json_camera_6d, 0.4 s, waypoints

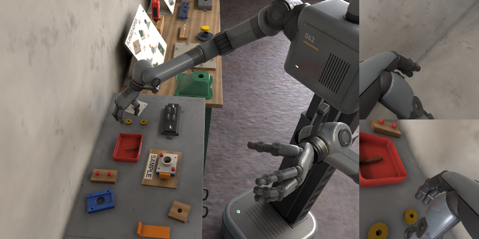R -222 -13 1332, -1 69 72, -82 40 -40, 56, tips 16 10 124, 27 83 125, 6 83 125, -13 40 67. L 165 96 656, -100 1 7, 5 -61 79, 96, tips 17 13 122, 29 -106 123, 6 -107 125, -18 -107 121. Base. Camera 1890, 1 -70 -71
{"right": {"position": [-0.222, -0.013, 1.332], "rotation": [0.570, 0.598, -0.563, -0.821, 0.403, -0.404], "gripper": 0.056, "thumb": [0.016, 0.010, 0.124], "index": [0.027, 0.083, 0.125], "middle": [0.006, 0.083, 0.125], "ring": [-0.013, 0.040, 0.067]}, "left": {"position": [0.165, 0.096, 0.656], "rotation": [-0.048, -0.790, -0.611, 0.047, -0.613, 0.789], "gripper": 0.096, "thumb": [0.017, 0.013, 0.122], "index": [0.029, -0.106, 0.123], "middle": [0.006, -0.107, 0.125], "ring": [-0.018, -0.107, 0.121]}, "base": [0.000, 0.000, 0.000]}

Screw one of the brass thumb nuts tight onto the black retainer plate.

{"right": {"position": [-0.222, 0.006, 1.352], "rotation": [0.577, 0.595, -0.560, -0.817, 0.408, -0.408], "gripper": 0.046, "thumb": [0.017, 0.017, 0.123], "index": [0.026, 0.077, 0.124], "middle": [0.006, 0.076, 0.124], "ring": [-0.013, 0.040, 0.066]}, "left": {"position": [0.165, 0.096, 0.656], "rotation": [-0.049, -0.790, -0.611, 0.048, -0.613, 0.789], "gripper": 0.096, "thumb": [0.017, 0.013, 0.122], "index": [0.029, -0.106, 0.124], "middle": [0.006, -0.107, 0.125], "ring": [-0.018, -0.107, 0.121]}, "base": [0.000, 0.000, 0.000]}
